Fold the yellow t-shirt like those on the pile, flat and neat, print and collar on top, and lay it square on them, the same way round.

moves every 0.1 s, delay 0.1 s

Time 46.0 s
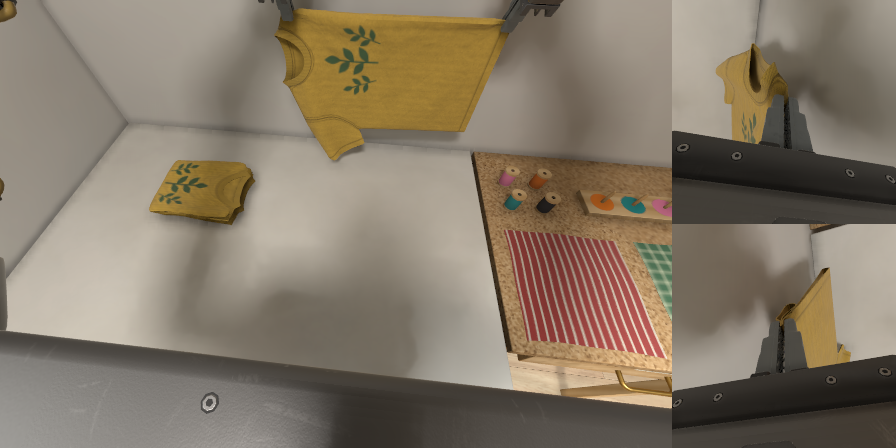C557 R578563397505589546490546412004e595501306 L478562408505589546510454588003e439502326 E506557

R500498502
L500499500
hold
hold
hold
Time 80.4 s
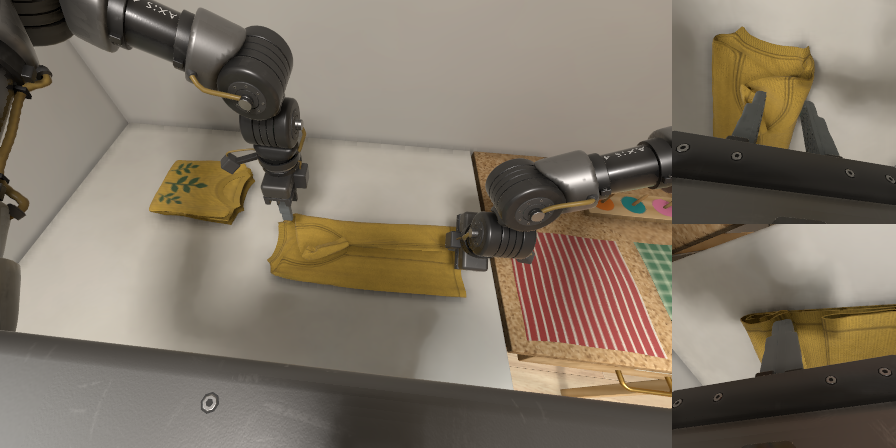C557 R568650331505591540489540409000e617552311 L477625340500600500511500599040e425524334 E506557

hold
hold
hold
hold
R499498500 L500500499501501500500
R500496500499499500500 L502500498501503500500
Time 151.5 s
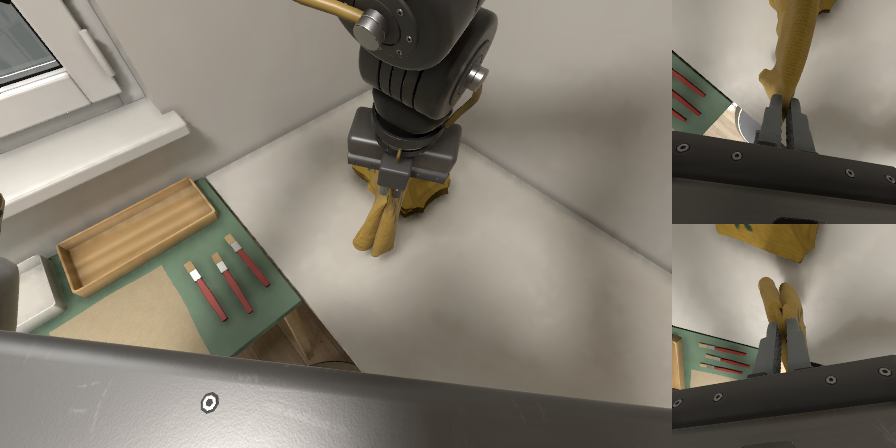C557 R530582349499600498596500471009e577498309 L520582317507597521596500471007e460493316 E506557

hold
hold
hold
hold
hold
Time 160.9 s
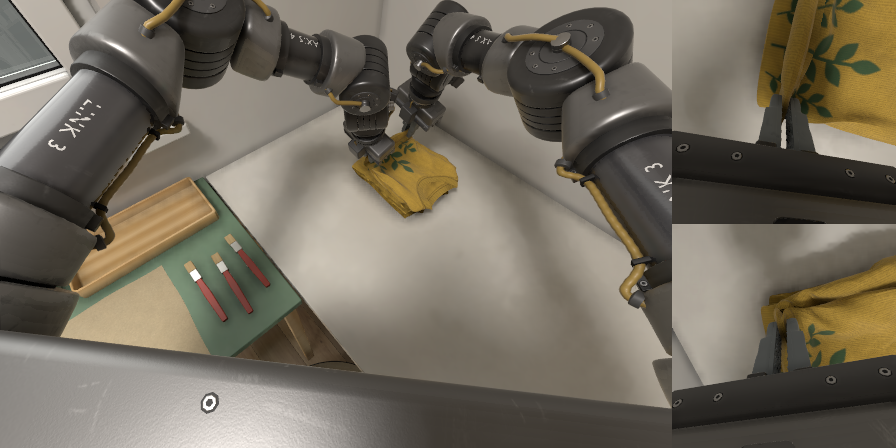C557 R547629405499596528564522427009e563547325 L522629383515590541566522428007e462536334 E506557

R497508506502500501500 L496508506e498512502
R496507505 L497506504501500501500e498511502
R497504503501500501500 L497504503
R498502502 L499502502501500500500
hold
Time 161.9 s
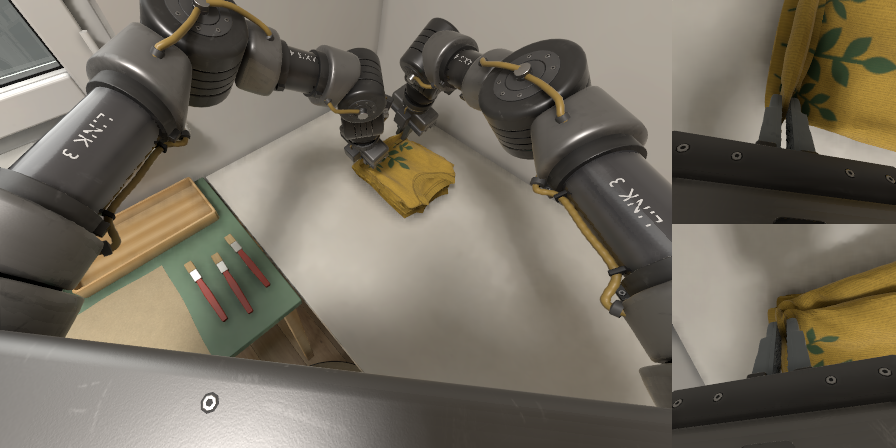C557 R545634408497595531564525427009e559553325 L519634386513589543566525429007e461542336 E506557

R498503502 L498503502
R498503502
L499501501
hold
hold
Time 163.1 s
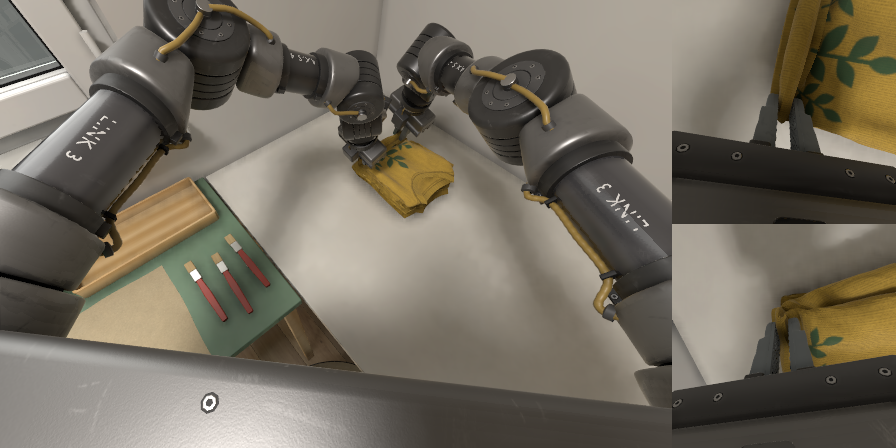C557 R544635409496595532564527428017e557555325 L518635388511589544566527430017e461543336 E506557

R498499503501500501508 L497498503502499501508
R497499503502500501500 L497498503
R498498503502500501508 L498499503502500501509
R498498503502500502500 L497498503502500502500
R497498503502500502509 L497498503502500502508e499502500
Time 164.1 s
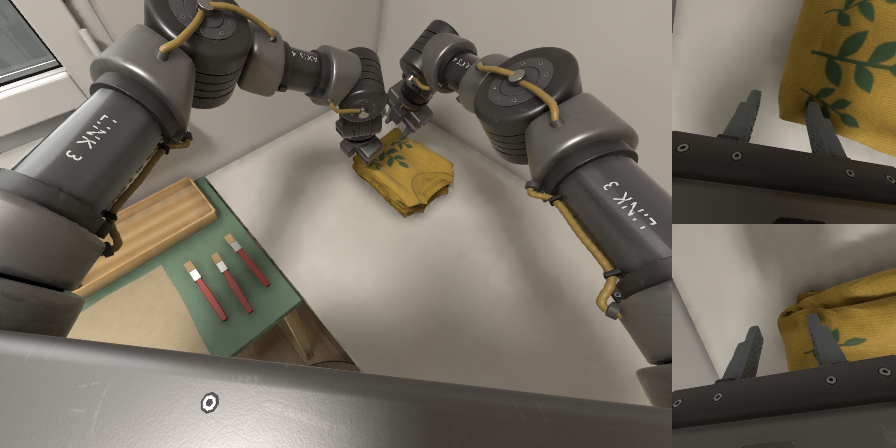C557 R541633413492593537563534430051e558555325 L515633391507587549566533432050e462542335 E506557

hold
hold
hold
R500498499 L500498499
R500496499 L500496499
R501492498500499500500 L500493498
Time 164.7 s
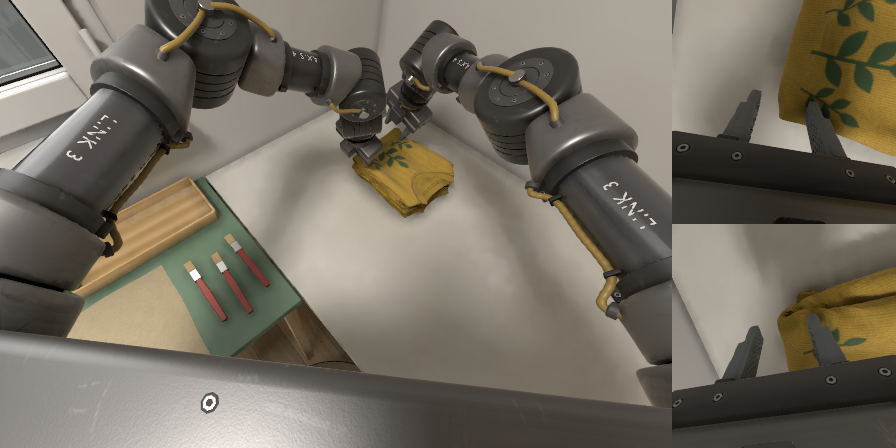C557 R541633412491593537563534430051e558555325 L515633391507587549566533432050e462542335 E506557

R501489497 L500490497499500500500
R502485496500499499500 L500485496498499499500
R502483494499499499504 L500482495497499499505
R504480491498499499500 L499481494496499500500
R505479488497500499512 L497479494496500500512
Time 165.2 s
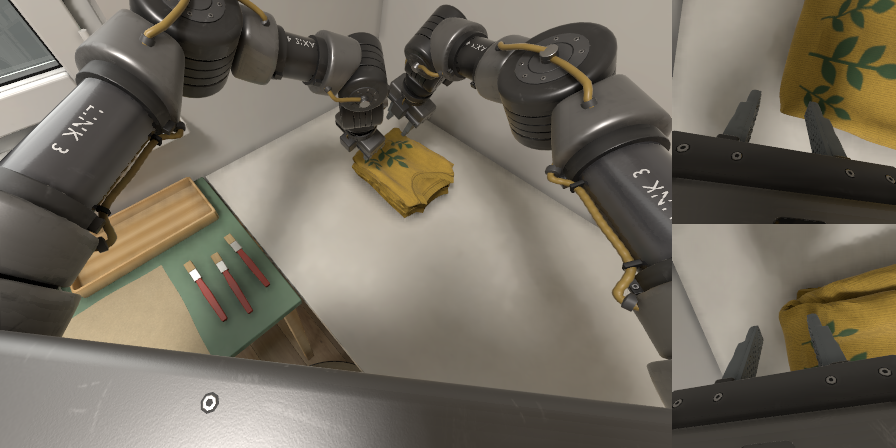C557 R542627411492593537564533431051e563548326 L515627389507588547566531432050e460538335 E506557

R508478485496500499500 L495478493495500499500
R512477482495500499508 L492478493494500499508
R515478479495500499500 L490478492493500500500
R517479477495500498508 L488479492493500500508
R519481475495500498500 L488480491493501500500
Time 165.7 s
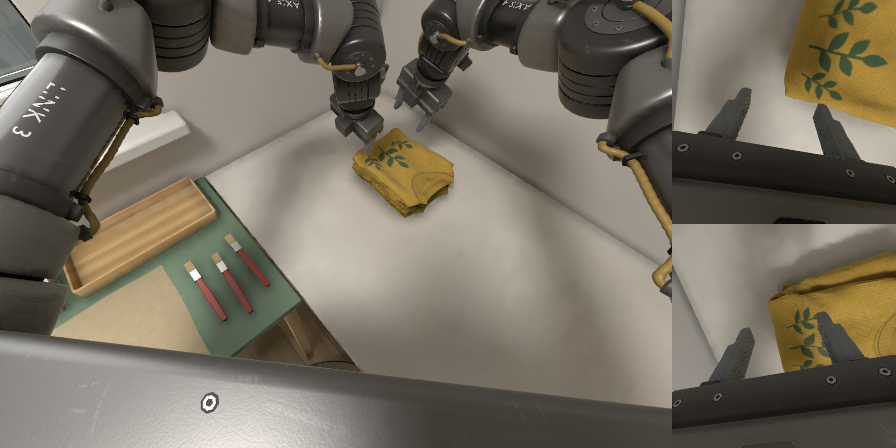C557 R547616403493595530565527429071e572536324 L512616386508592539567524430070e456529335 E506557

R519482475495500499506 L486482491494501500506
R518484475495500499500 L485484491494500500500
R518485475495500499505 L485485490495500500506
R518485475495500499500 L485486490495500500500
R519486475495500499506 L484486489496500501505
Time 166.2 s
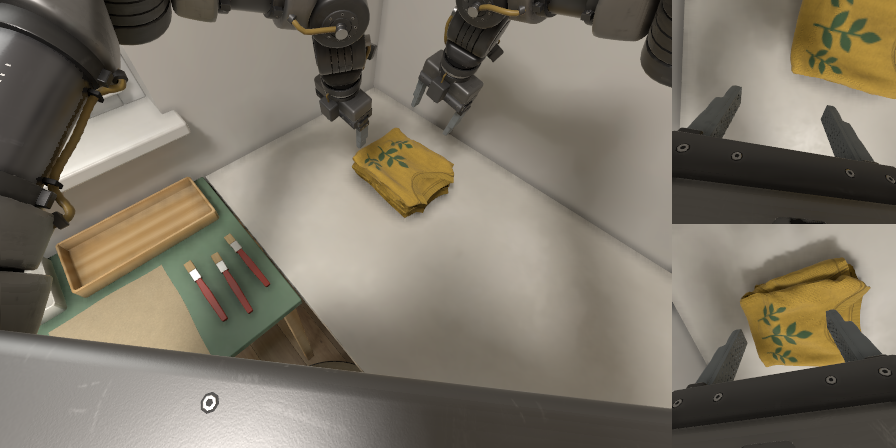C557 R556607391496597523565520427090e585526320 L505607381508595529566517427090e448523334 E506557

R518487474496500499500 L483486489496500501500
R519487474496500500505 L481487489496500501505
R520488473495500500500 L480488489495500501500
R520489474495500500504 L480490489495500501505
R519492475496500499500 L481492490496500500500
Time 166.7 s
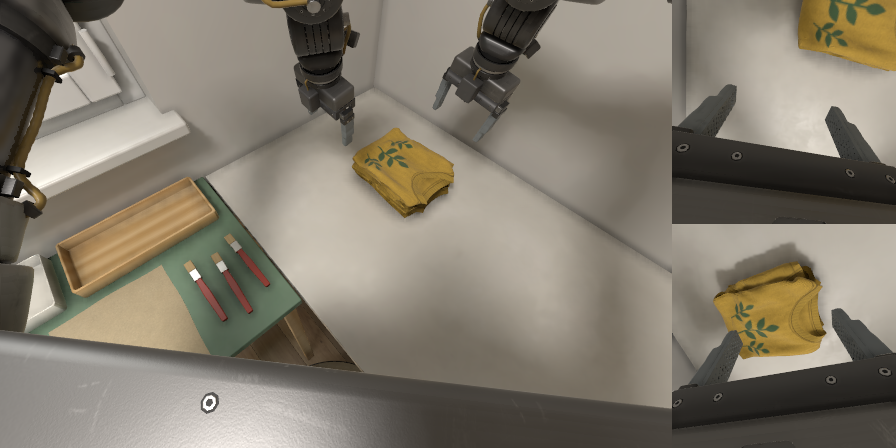C557 R566600378497599516565514426101e598519314 L496601376507597522566512426100e439517333 E506557

R517493478496500499503 L482493490497500500500
R515494480 L484494491497500501500
R512495483497500500500 L486495492497500501504
R511497486 L489497494
R509498489498500500503 L491497496499500500500
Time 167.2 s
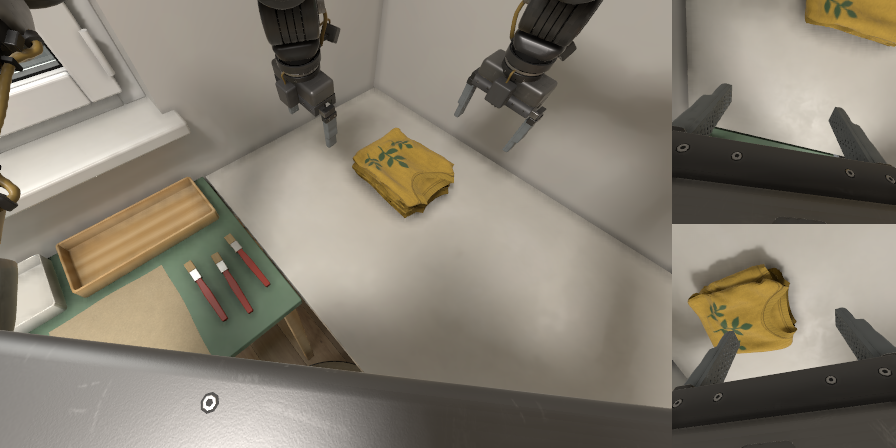C557 R574597367498599510566509425108e608516309 L488597371506598516566508425109e431514332 E506557

R505498493 L493498498499500500500
R503499496499500499500 L496499498
L498500499
R501500499
hold
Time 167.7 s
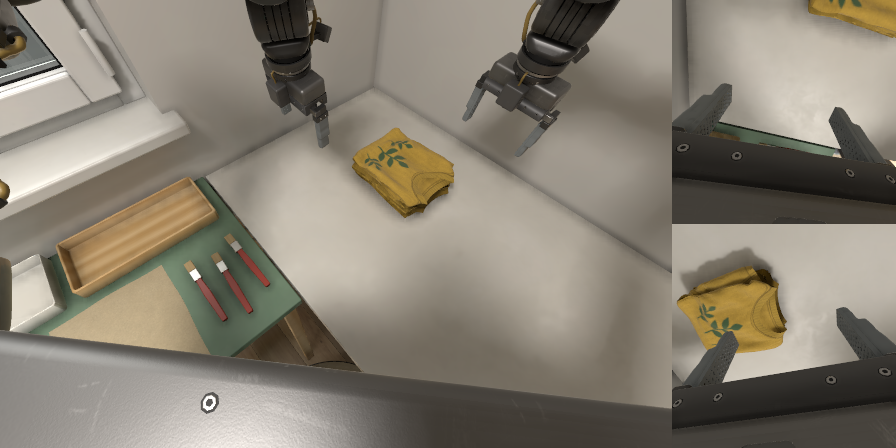C557 R577596363498600508566507425110e610515307 L485596370506599515566507425109e428514331 E506557

hold
hold
hold
hold
hold
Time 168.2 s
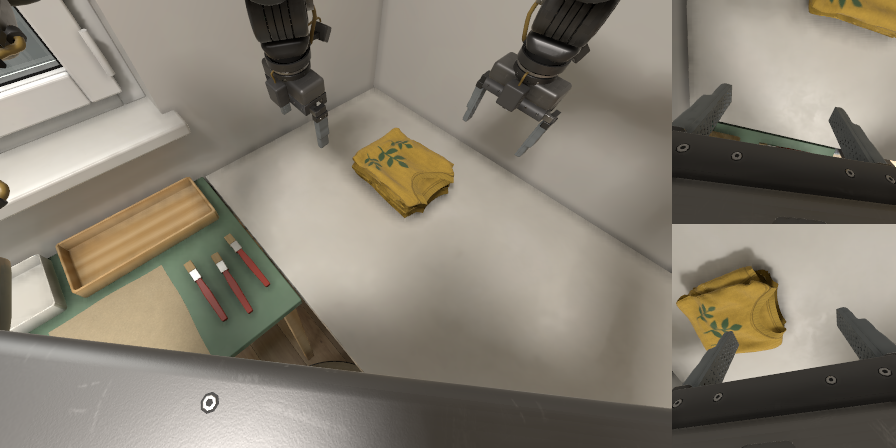C557 R577596363499600508566507425110e610515307 L485596370506599515566507425109e428514331 E506557

hold
hold
hold
hold
hold
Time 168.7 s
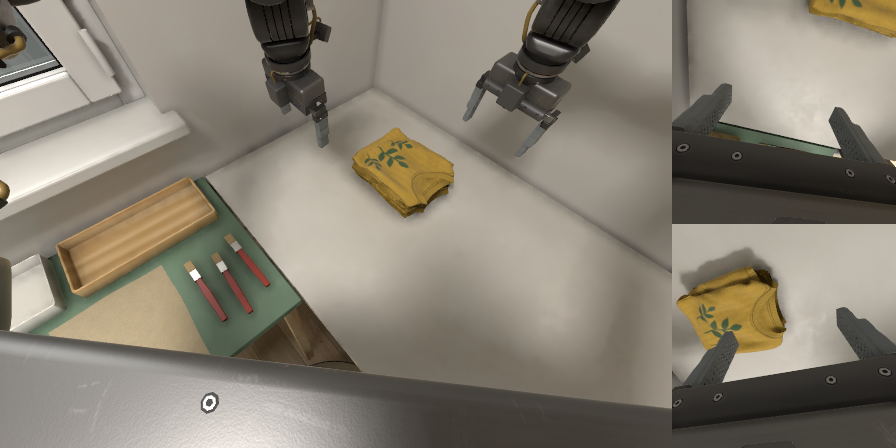C557 R577596363499600508566507425110e610515307 L485596370506599515566507425109e428514331 E506557

done
